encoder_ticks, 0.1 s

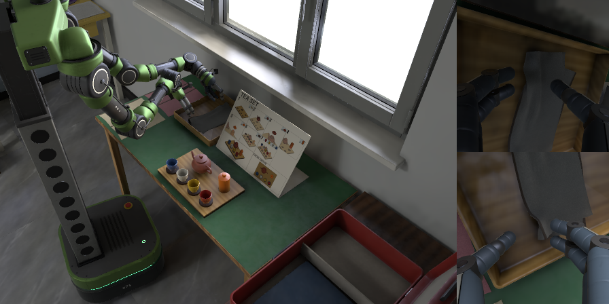R joints -41 22 78 8 -71 123, 554 124 60, 33 -28 -90, -5 -96 28, 42, tips 0 -30 146, 12 29 147, -12 29 147. L joints 7 30 57 68 -69 82, 732 147 67, 35 -35 -87, 25 -86 45, 43, tips 0 30 146, 12 -30 147, -12 -30 147. Torso joints 595. Base. Camera -21 -1434 1338, 33 64 -69, 89 -46 0
1586,2297,2933,2133,1243,3449,42,0,-30,146,12,29,147,-12,29,147,2124,2386,2694,2818,1258,2976,43,0,30,146,12,-30,147,-12,-30,147,595,0,0,2048

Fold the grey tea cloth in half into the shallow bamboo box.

1559,2280,3029,2117,1166,3487,48,0,-33,146,12,33,147,-12,32,147,2136,2326,2863,2787,1202,3075,50,0,34,146,12,-32,147,-12,-32,147,595,0,0,2048
